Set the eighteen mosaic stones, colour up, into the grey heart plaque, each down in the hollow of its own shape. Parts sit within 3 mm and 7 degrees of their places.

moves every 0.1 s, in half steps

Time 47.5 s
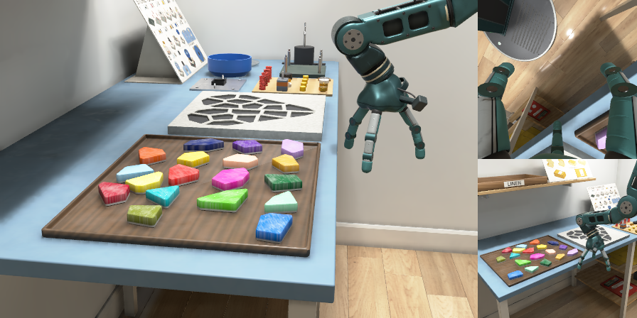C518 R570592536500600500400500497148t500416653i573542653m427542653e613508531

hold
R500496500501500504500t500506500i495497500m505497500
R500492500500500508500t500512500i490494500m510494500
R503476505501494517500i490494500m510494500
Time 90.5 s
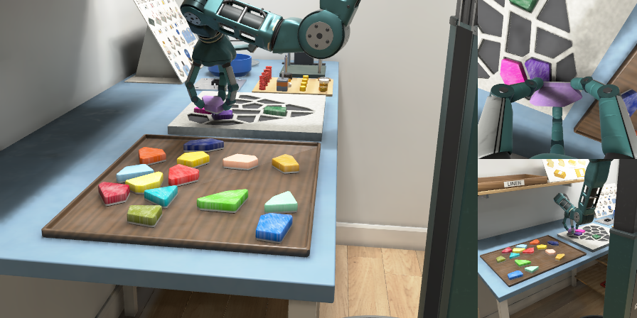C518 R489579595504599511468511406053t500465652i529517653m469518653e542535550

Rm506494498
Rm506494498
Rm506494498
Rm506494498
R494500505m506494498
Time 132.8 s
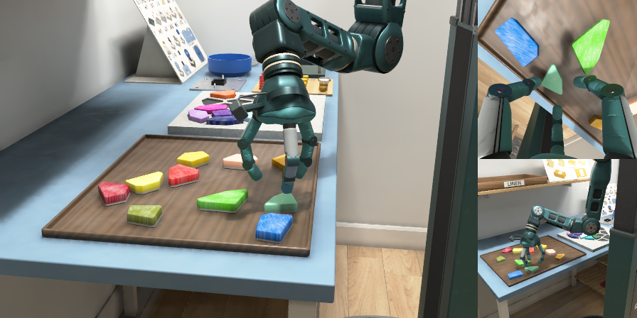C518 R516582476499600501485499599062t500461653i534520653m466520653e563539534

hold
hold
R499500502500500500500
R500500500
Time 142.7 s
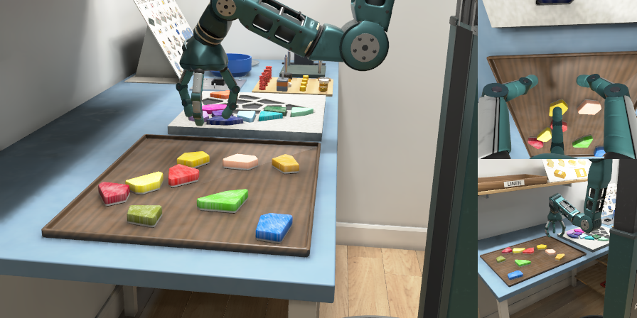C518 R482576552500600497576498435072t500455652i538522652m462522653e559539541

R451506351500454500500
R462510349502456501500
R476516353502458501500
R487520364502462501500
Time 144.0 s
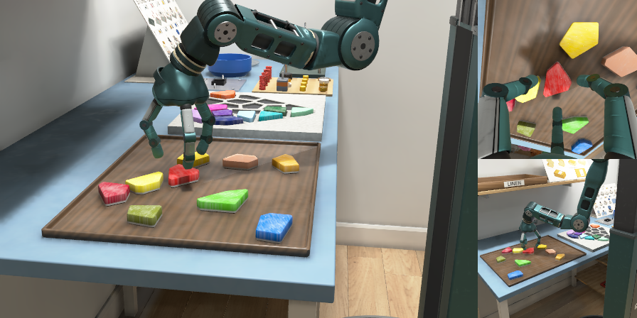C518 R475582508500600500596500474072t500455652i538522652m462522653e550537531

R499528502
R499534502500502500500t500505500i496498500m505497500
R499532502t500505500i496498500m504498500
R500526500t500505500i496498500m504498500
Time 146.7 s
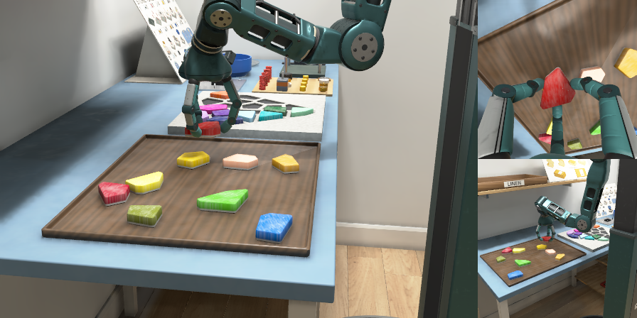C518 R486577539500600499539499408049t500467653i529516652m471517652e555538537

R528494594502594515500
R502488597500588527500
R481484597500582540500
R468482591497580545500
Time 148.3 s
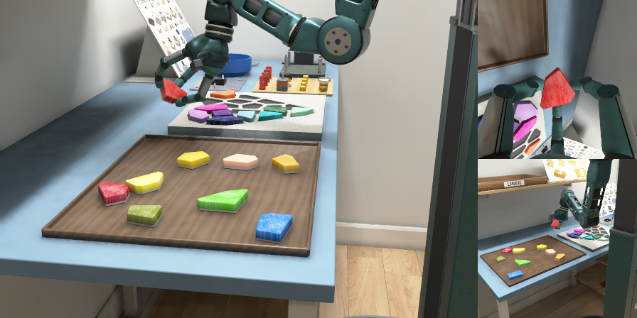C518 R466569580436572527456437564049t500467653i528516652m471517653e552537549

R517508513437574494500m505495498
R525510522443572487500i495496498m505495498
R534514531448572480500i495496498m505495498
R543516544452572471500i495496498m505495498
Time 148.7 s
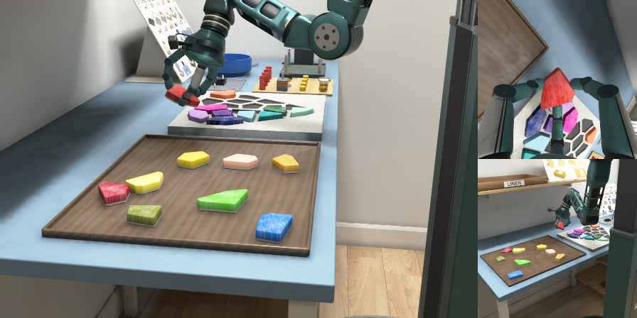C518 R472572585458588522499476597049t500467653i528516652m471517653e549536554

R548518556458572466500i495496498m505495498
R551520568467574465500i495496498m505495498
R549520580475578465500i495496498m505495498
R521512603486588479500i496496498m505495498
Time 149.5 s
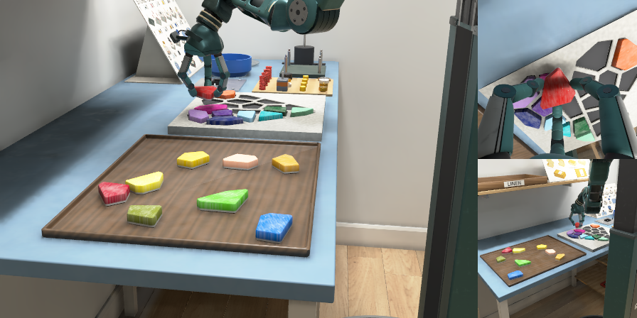C518 R483578627503600509594494532049t500467653i529516652m471516652e540525576

R514502619506584500500i495496498m505495498
R513500588504562499500i495496498m505495498
R510498557504540501500i496496498m505495498
R505498526504520501500i496496498m505495498
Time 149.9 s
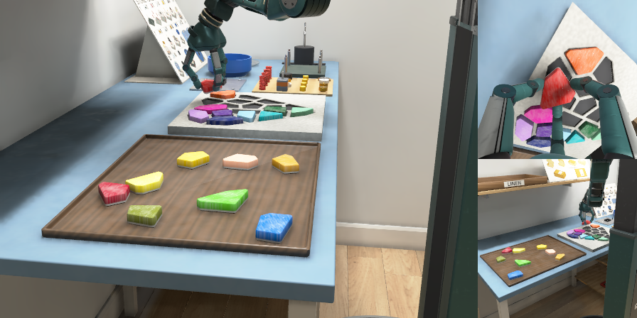C518 R486579646508599508599494484049t500467653i528516652m471516652e537519585

Ri496496499m505495498
R500498500i496496499m505495498
Ri496496499m505495498
Ri495496498m505495498
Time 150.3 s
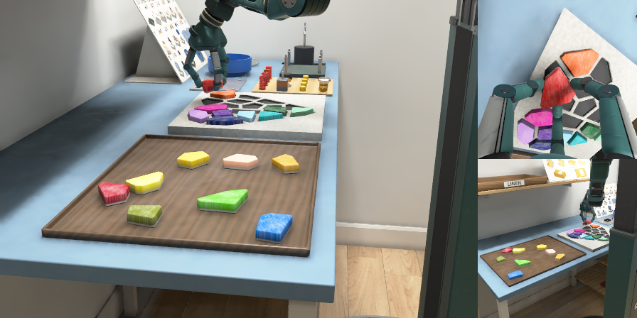C518 R486578647508599509598494481049t500467653i529517652m471516652e537519585

Ri495496498m505495498
Ri495496498m505495498
Ri496496499m505495498
R500502500i496496499m505495498
R500512500i496496499m505495498
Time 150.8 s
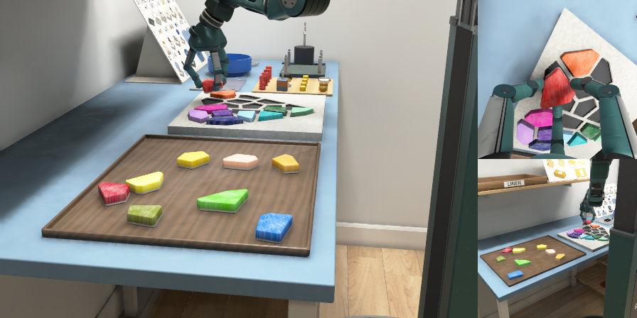C518 R486579648508599509598494481049t500467653i529517652m471516652e537519585

R498522499500496500500i496496498m505495498
R498526499i496496498m505495498
R499526502i496496498m505495498
R500522500i496496499m505495498
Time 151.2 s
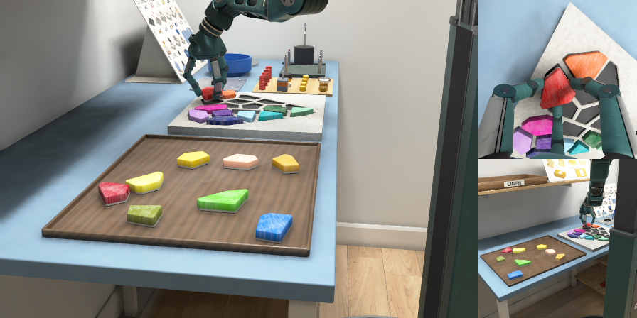C518 R486585648508599509598494483049t500467653i529516652m471516652e537518586

R501516498i496496499m505495498
R501510498i496496499m505495498
R500506500i496496499m505495498
R500502500i496496499m505495498
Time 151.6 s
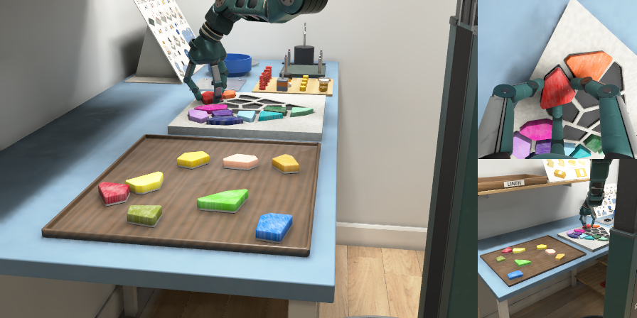C518 R486587648508599509598494483049t500467652i529517652m471516652e536518586

R500500500i496496499m505495498
Ri496496498m505495498
Ri496496498m505495498
Rt500504499i497497499m504496499
R500500500500498500500t500501500i499499500m501499500
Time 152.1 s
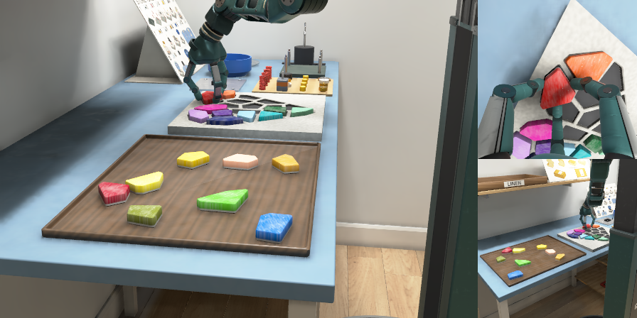C518 R486587648508599509598494483049t500467653i529516652m471516652e537518586

Rt500499500i501500500m499500500
R500500500500498500500t500499500i501501500m499501500
Rt500498500i502501500m498501500
R500498500t500497500i502501500m497502500
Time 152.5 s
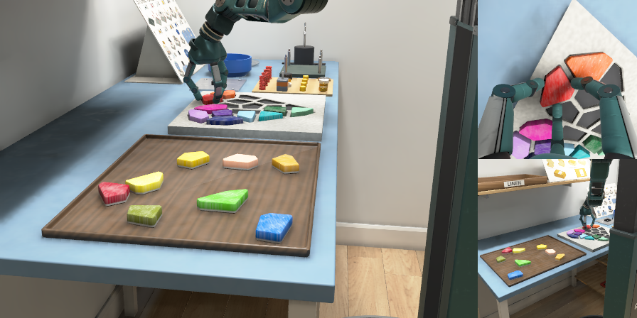C518 R486587648507599509599494484051t500466653i530517652m471517652e537518587

R501494498t500493500i505503500m494503500
R499486496t500491500i507504500m493504500
R496480486500498500500t500493500
R489472461500492500500
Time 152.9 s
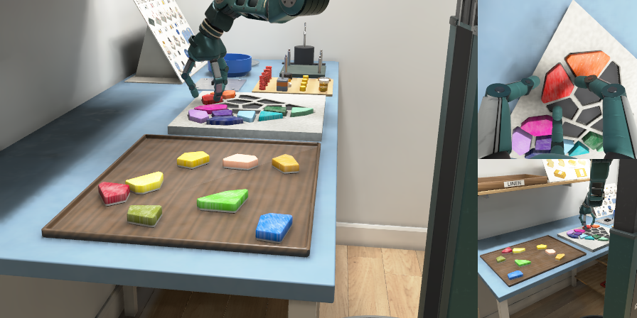C518 R485584646507599509599494485067t500458653i536521652m464521653e537519585

R479468431498484501500t500499500
R468470398498478501500
R462476376498472501500
R462484363498468501500
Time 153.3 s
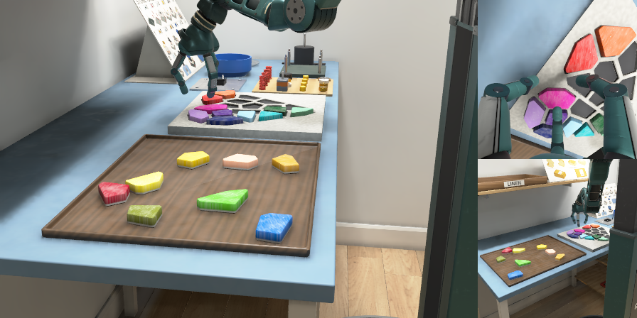C518 R479578626504599509600495501069t500457653i537522652m463521653e539527573

R463492361496466501500
R465496360496464501500
R467496360496464501500
R470498359496462501500
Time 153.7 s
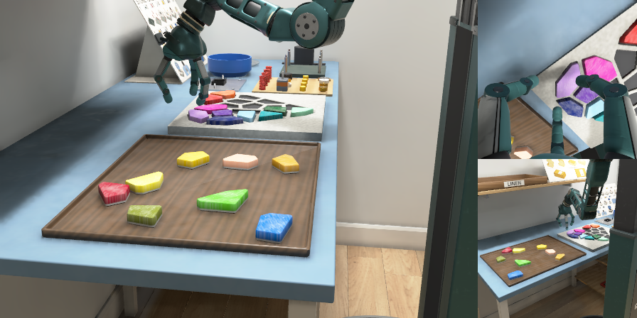C518 R472576596501600508596496527069t500457653i537522652m463521653e541532560

R470498357494462498500
R472500358494460498500
R476500359496460501500
R480502358496458501500
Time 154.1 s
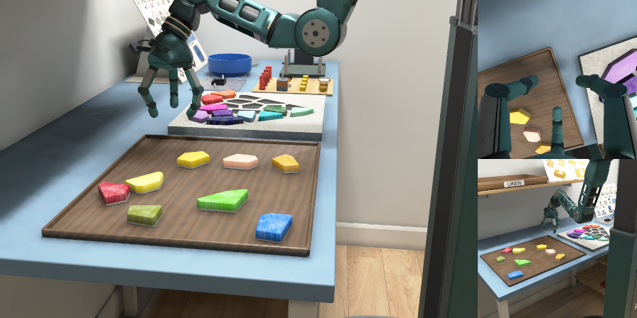C518 R466576565500600506584497554069t500457653i537522652m463521653e541534550

R482502359494458500500
R485504357494458498500
R485504357496458499500
R487506358496458499500
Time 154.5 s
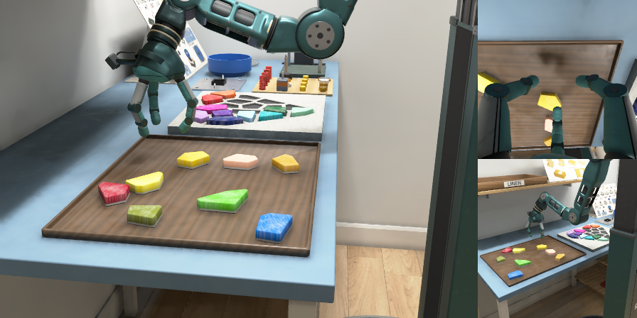C518 R462577534499600504563498578069t500457653i537522652m463521653e538534542

R489508359494458498500
R489514363494460498500
R492518376494466500500
R492518408496474501500
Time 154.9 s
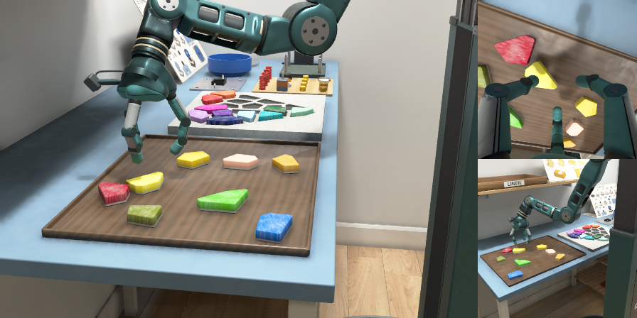C518 R460580505500600501538499593069t500457653i537522652m463521653e531530533

R495514442498484499500
R497508474498494499500
R498502491498498501500
hold
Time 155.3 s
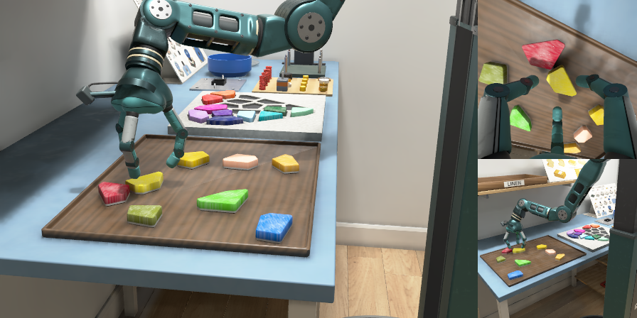C518 R459582497500600500530500595069t500457653i537522652m463521653e529529530

hold
hold
R499516502t500505500i496498500m504497500
R499530502500498500500
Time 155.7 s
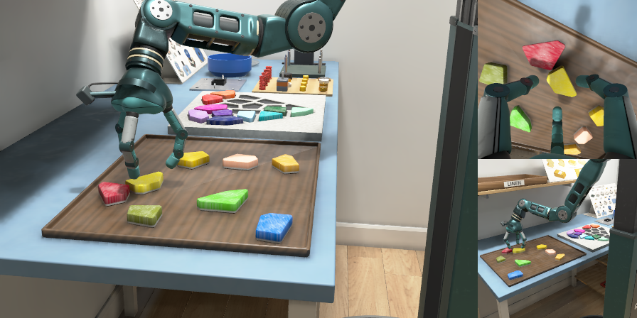C518 R459583497499600500531500595068t500457653i537521652m463521653e529529530

R499534502t500505500i496498500
R498530501t500506500i496498500m504497500
R499524502t500506500i496498500m504497500
R500516500t500506500i496498500m504497500
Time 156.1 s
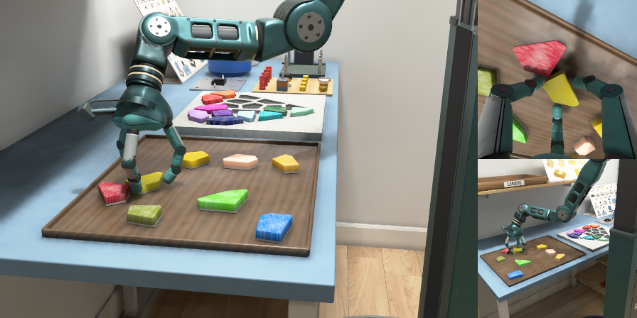C518 R459590497500600500530500595056t500465653i532519652m469518653e529528530

Rt500506500i496498500m504497500
Rt500501500i496498500m504497500
Ri496498500m504497500
Ri496498500m501500500
Rt500505499i497498499m504498499
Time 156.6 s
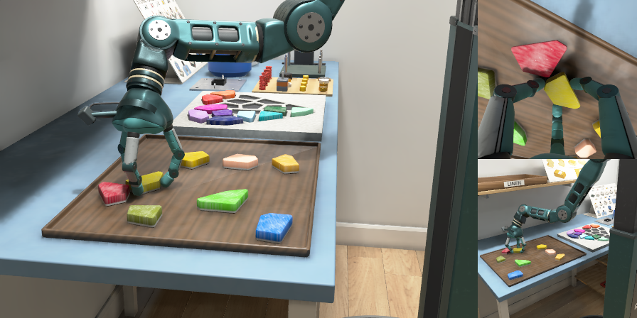C518 R459591497499600500530500595047t500469653i528516653m472516653e529528530

Rt500508498i494497498m507496497
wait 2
Ri494497498
R500498500
R500488500
R500476500
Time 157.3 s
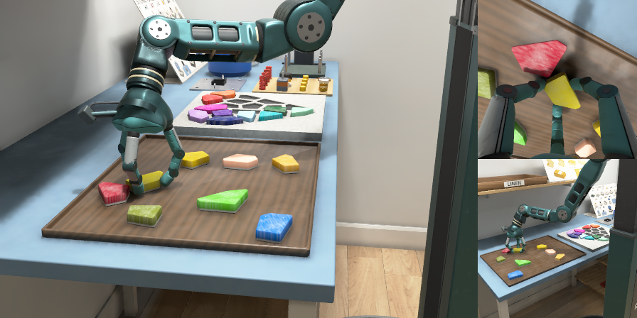C518 R459590497500600500530500596046t500470653i528516652m473516652e529529530

R501464504
R507458512501502498500
R518460539501510498500
R529464569500516500500
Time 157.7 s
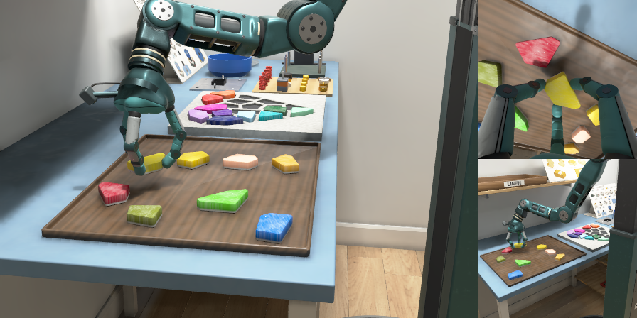C518 R461582501500600500533500595046t500470653i528516652m473516652e531530532

R543472605500524500500
R551480628500532500500
R554488638501538498500i493497498m507498498
R554492640501542498500i493497498m507498498
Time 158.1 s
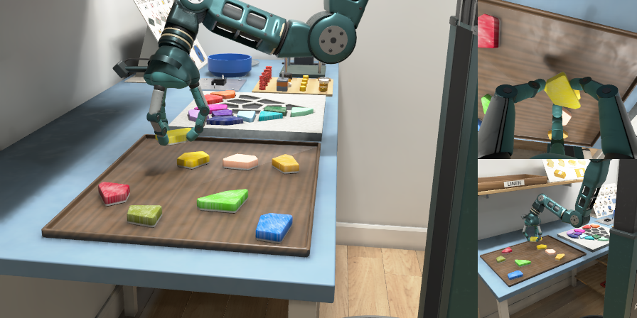C518 R471577527499600499553501585046t500470653i528516652m473516652e545536540

R551496641501544498500i493497498m507498498
R551498643502546499500i493497498m507498498
R551498643502548499500i493497498m507498498
R553498643502550499500i493497498m507498498
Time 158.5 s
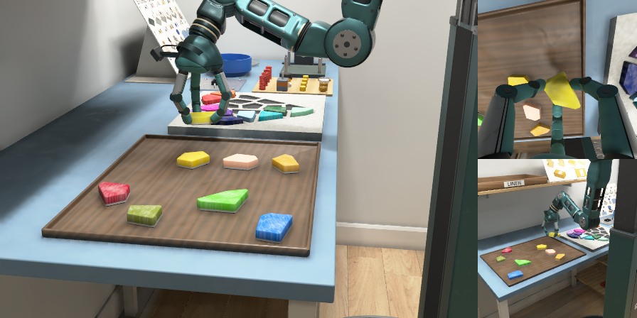C518 R482576557499600499578501562046t500470653i528516652m473516652e555538546

R553500643502550499500i493497498m507498498
R553502643502550499500i493497498m507498498
R555502644502548499500i493497498m507498498
R557504643502546499500i493497497m507498498
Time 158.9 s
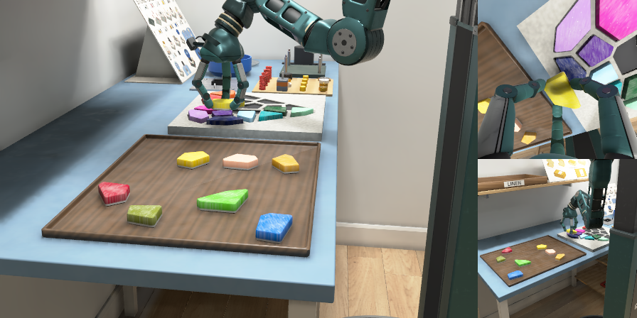C518 R494576588500600499596501530046t500470653i528516652m473516652e558538551

R560504641502544499500i493497497m507498498
R561504642502542499500i493498498m507498498
R564504641502538499500t500505498i494498498m507498498
R567506637502536499500i493498498m507499498
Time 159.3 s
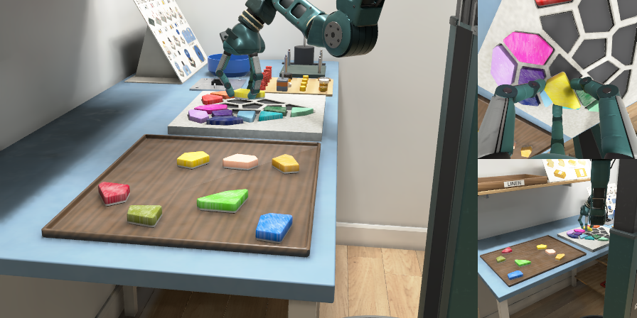C518 R508577618500600499600500499046t500470652i528516652m473516652e557536562

R566506633502532501500i493498498m507499498
R562506621502528501500i493497498m507499498
R546504591502520499500t500505499i493498498m507499498
R530504559502512499500i493498498m508499498
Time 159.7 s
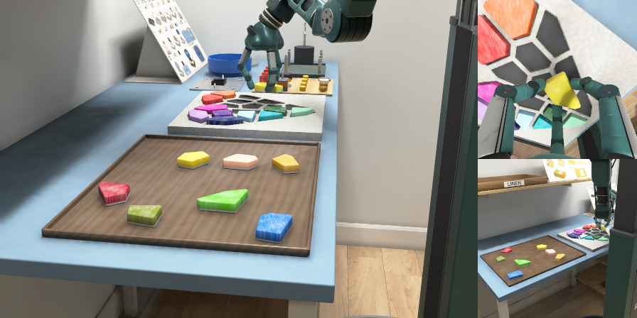C518 R521579642499600499598500479046t500470652i528516652m473516652e558531576

R514502529502506499500i493498498m508499498
Ri493498498m508499498
Ri493498498m508499498
Ri493498498m508499498
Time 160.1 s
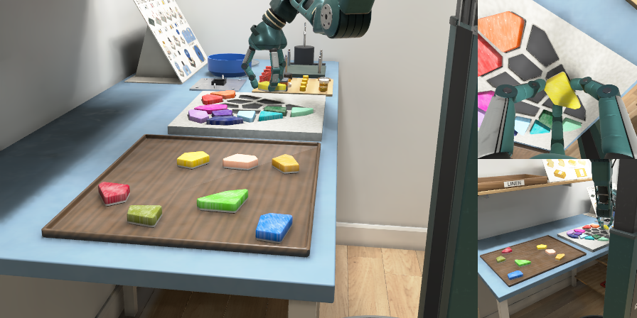C518 R523579646500600500597500476046t500470653i528516652m473516652e558529579

Ri493498498m508499498
Ri493498498m508499498
Ri493498498m508499498
Ri493498498m508499498
R500500500i493498498m508499498
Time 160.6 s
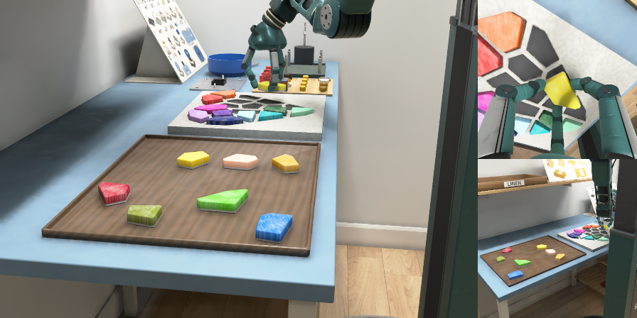C518 R523579646500600500597500476046t500470653i528516652m473516652e558529579

R499510498500498500500i493498498m508499498
R499522498i492498498m508499498
R499528496500498500500i492498498m508499498
R499526498500498500500i493498498m508499498
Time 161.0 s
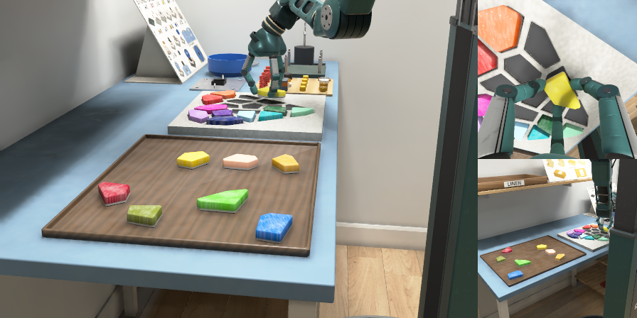C518 R522584645500600500597500478046t500470653i528516652m473516652e558530578

R499522498i493498498m508499498
R500516500i493498498m508499498
R500510500i493498498m508499498
R500506500i493498498m508499498
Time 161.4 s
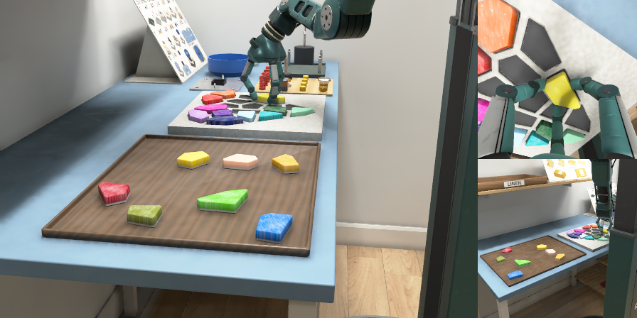C518 R522587645500600500598500478046t500470653i528516652m473516652e558530578

Ri493498498m508499498
Ri493498498m508499498
Ri493499498m508499498
Ri493499498m508499498
R500500500t500504499i494499499m506499499
R500500500500498500500t500501500i498500500m502500500
Rt500499500i501500500m499500500
Rt500499500i501501500m499501500
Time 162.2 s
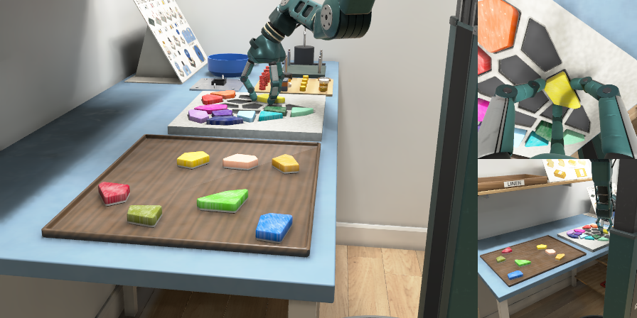C518 R522588645500600500598500479047t500469653i529517652m472516653e558530578

Rt500498500i502501500m498501500
R500498500t500497500i502501500m497502500
R501494498t500493500i505503500m495503500
R499486496500498500500t500489500i508505500m492505500
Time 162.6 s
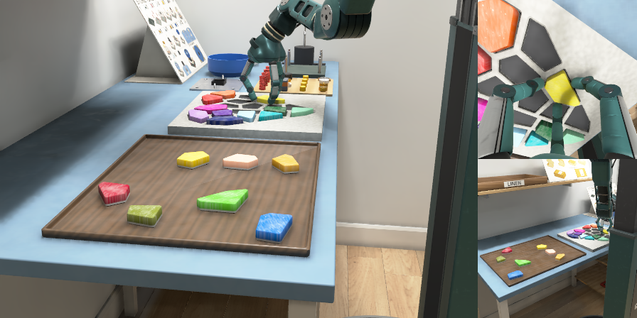C518 R522587645500600500598500479054t500465653i531518652m469518653e558530578

R495478488500496500500i506504500
R481470465500490500500
R467468438500484500500t500499500
R453470406500474500500
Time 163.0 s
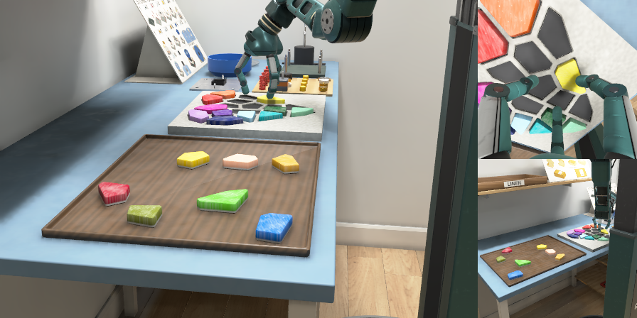C518 R518581638500600501599500486069t500456653i537521652m463521653e558532573

R446476383498466499500
R445484372498462499500
R448492369498460499500
R453496367498458501500
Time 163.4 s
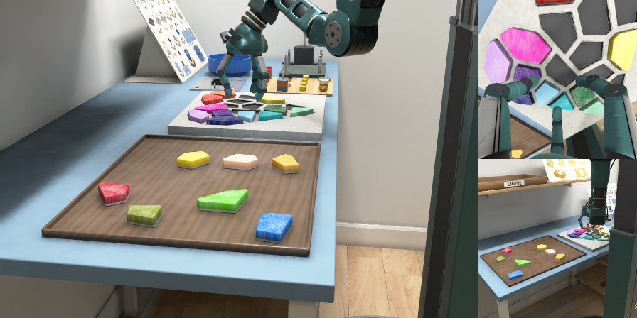C518 R507577611500600501599500513069t500457653i537522652m463521653e558537559

R458496364498456501500
R464498364498454501500
R469498361498452499500
R473498360498448499500
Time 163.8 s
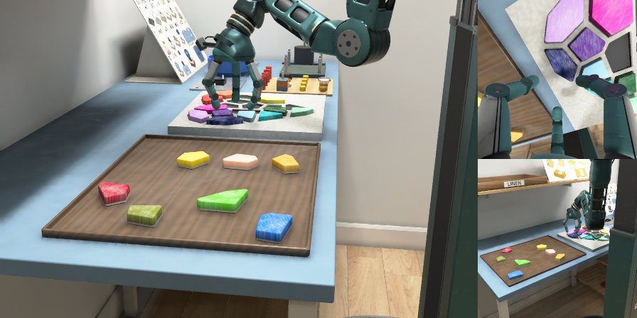C518 R499577582500600501589499546069t500457653i537522652m463521653e561539548

R480498360498446501500
R487500358498444501500
R493500358498442499500
R497500357496440499500
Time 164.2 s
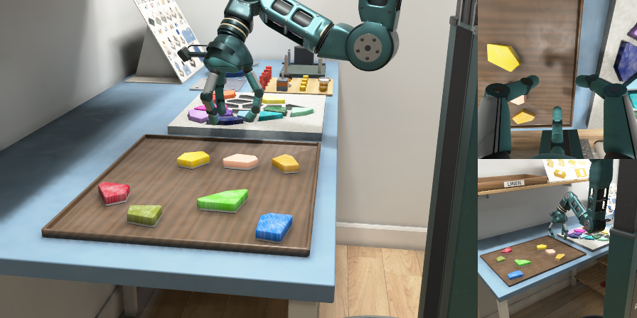C518 R496576552500600501563499578069t500457653i537522652m463521653e565539542

R504502357496438501500
R507502358498436501500
R513502360498436499500
R518502359496436499500
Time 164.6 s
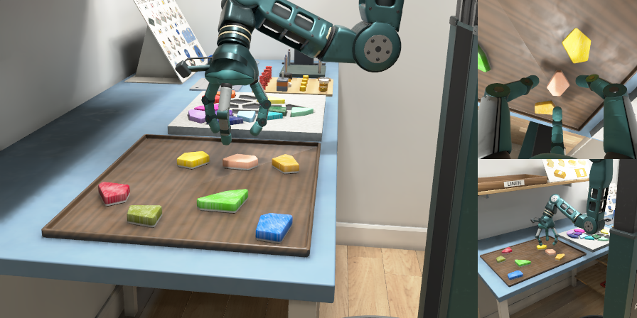C518 R498576521500600501521499598069t500457653i537522652m463521653e564539540

R520502358496436499500
R522504358496438499500
R526504359496440499500
R528506360496442499500
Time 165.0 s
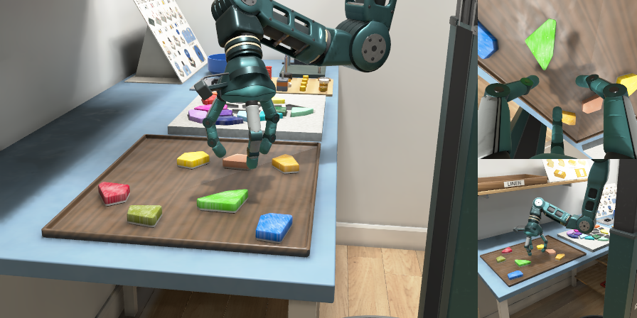C518 R503577491500600501475499597069t500457653i537522652m463521653e556538534

R530508361498444499500
R530514365498448499500
R529518377496456499500
R522518406496468499500
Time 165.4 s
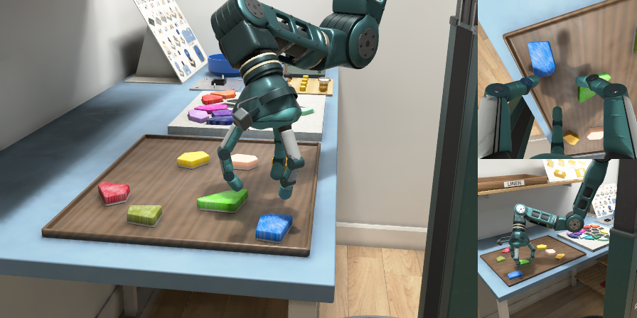C518 R509580463500600501441499581069t500457653i537522652m463521653e547534520

R514514441496480499500
R504508472498490499500
R501502490498496501500
hold
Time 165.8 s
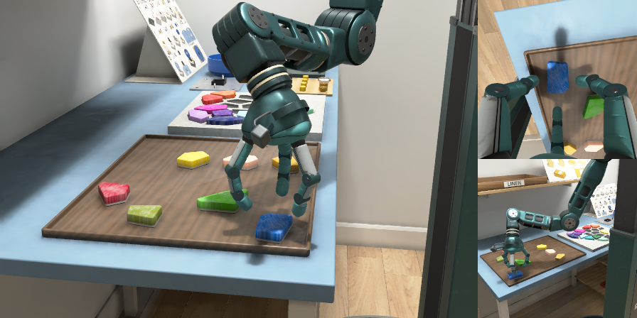C518 R511582455500600501433500574069t500457653i537522652m463521653e545532515

R500500500
hold
hold
R498514501t500506500i496498500m504497500
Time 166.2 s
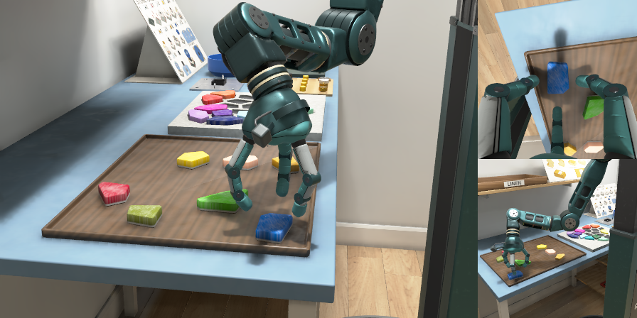C518 R511582455500600500433500574069t500457653i537522652m463521653e545532515

R498528501
R500534500t500506500i496498500
R500532500500502500500t500506500i496497500m505497500
R500524500t500506500i496497500
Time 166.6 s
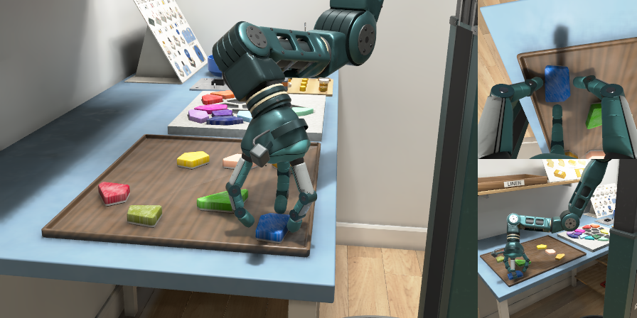C518 R511589455500600500434500575056t500465653i533519652m468518653e545532515

R500516500t500506500i496497500m505497500
R500508500t500506500i496497500m504497500
Rt500501500i496498500m504497500
Ri496497500m501500500
Rt500505498i496498498m504498498
Rt500508498i494496498m507496498
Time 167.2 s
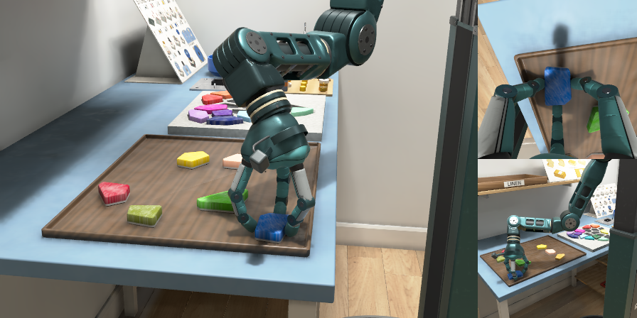C518 R511591455500600500434500575047t500469653i528516653m472516652e545532515

hold
Rt500507498m506496498
R500498500
R500488500
R500476500i494496498
R501464504500498500500
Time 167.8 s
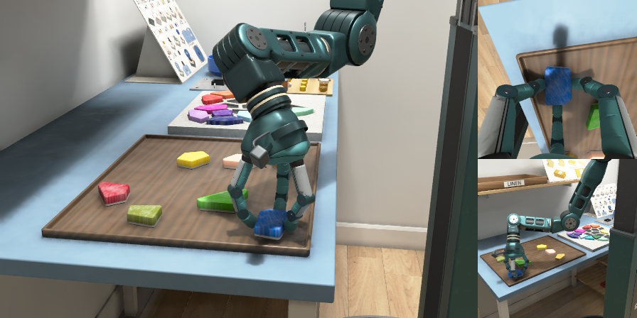C518 R511588455500600500434500575046t500470653i529517652m473516652e546532515

R502458515500494500500
R504458547499482502500
R501460580496472505500
R466462590482476524500
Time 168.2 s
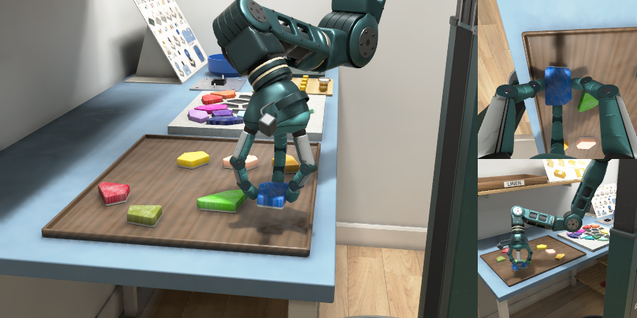C518 R511580464498600498425500566046t500470653i529517652m473516652e548534520

R428462587468484543500
R407468593474486553500
R400474603486486559500
R404482611503484559500
